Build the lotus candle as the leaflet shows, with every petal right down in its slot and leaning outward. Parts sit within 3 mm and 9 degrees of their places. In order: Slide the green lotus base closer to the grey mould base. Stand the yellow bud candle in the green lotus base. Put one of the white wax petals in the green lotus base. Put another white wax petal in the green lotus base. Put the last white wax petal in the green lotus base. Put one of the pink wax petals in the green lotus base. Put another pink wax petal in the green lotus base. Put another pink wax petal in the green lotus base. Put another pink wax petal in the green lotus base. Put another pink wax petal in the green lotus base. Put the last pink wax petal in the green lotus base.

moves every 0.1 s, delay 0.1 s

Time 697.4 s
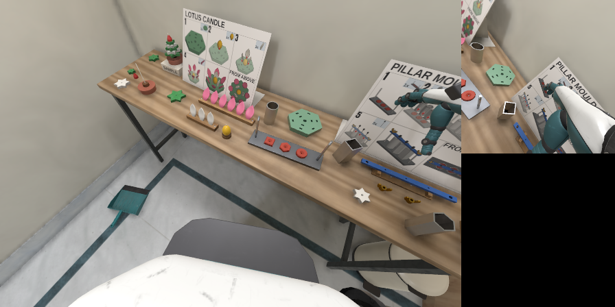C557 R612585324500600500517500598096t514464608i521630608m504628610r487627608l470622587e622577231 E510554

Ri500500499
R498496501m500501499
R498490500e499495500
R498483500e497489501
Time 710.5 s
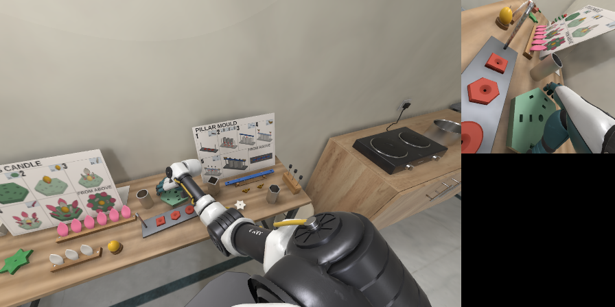C542 R433679374499599516400500497096t515467609i521628609m504627611r488626609l471621588e499620302 E458542

R500495499t500497497l499504496
R500492499
R500488498
R500481499
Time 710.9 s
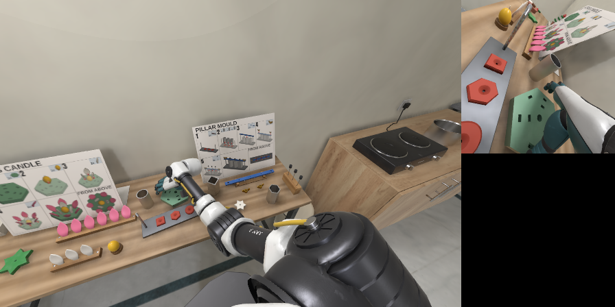C542 R433677374499599516400499497096t515464606i521629607m504630608r488631605l469625583e499620302 E458542

R500474499
R500466499
R500458499
R500457499
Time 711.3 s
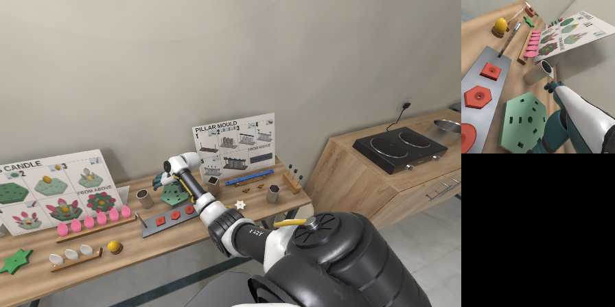C542 R433665374499599516400499497096t515464606i521629607m504630608r488631605l469625583e499621302 E458542

R500467499
R500481498
R500491498
hold
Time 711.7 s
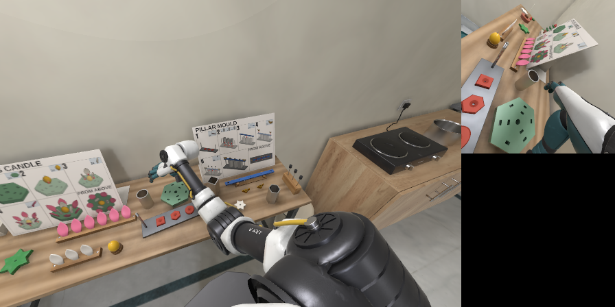C542 R433654374499599516400499497096t515464606i521629607m504631608r488631605l469625583e498620303 E458542

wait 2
Rt500502502i500498503m500499501r500499500
Rt501508508i501492509m501494506r499484506l500494507
Rt500515512i502483514m502487511r500437505l503466521
Rt500519513i503481513m502484513r502416476l507428511
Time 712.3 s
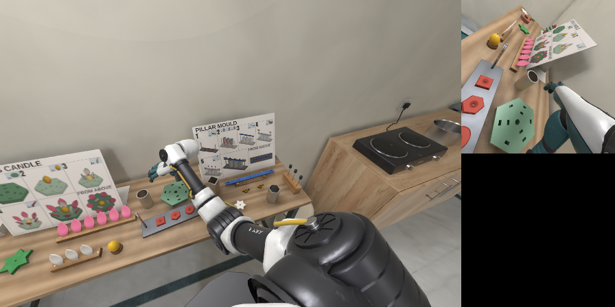C542 R433654374499599516400500497096t515468611i522625613m504627612r487620609l469621588e498620303 E458542

R500498499t500516509i502487507m502482511r503433457l509423475
Rt500510505i501491504m501487507l506452457
Rt500505502i500495502l503485466
hold
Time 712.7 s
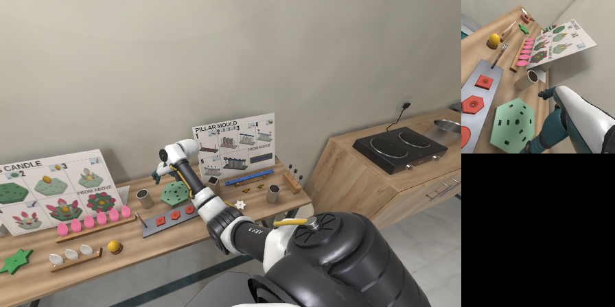C542 R433654374499599516400500497096t515487623i524605624m507607625r490540571l478539567e498620303 E458542

Rt500505502i500495501m500495500r500500496l501500496
R500497499t500516502i500488501m500488500
R500495499t500516501i500489500m500488500
R501490498500501500500t500511500m500488500
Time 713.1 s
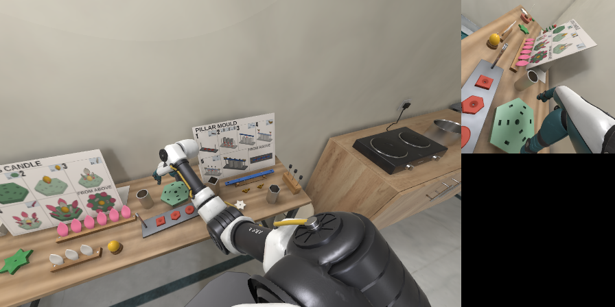C542 R433653374499599516400500497086t515496625i524595627m506598625r490540567l479539560e498619303 E458542

R503487498500504500500i500493499m500488500r500500499
R513488498499514499500i500489500m500488500
R523491498497525499500t500501498i500488500m500488500
R529493498496532500500t500509499i500495500m500495500
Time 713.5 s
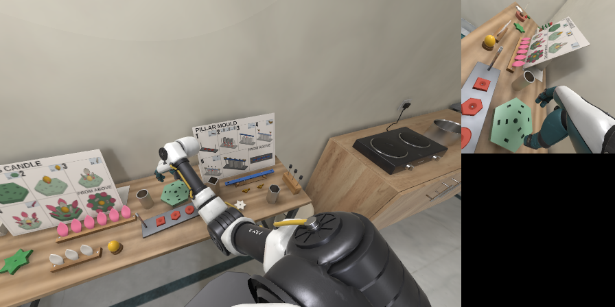C542 R437649373502599514401500511064t515504625i524584626m506583625r490540566l479539560e501622300 E458542

R531493499496534500500t500511500i500495500m500496500
R530493499497534500500t500501500i500498500
R530493498497533501500t500503500i500494499m500495499r500500499l500500499
R530493498497533501500t500501500i500499500m500499500
